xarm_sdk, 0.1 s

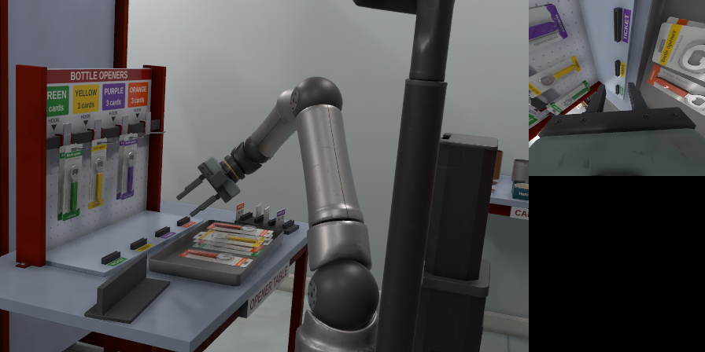R 511 -371 897, 62 44 -65, -69 -8 -72, 40. Base. Camera -153 1003 1279, 32 -93 -19, -94 -34 7
arm.set_servo_cartesian([511.5, -370.9, 896.6, -131.8, 14.5, -67.4])
arm.set_gripper_position(313)
base.move(0.0, 0.0, 0.0)

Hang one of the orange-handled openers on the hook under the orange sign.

arm.set_servo_cartesian([480.7, -360.4, 882.0, -141.4, -1.6, -49.6])
base.move(0.0, -0.2, 0.0)
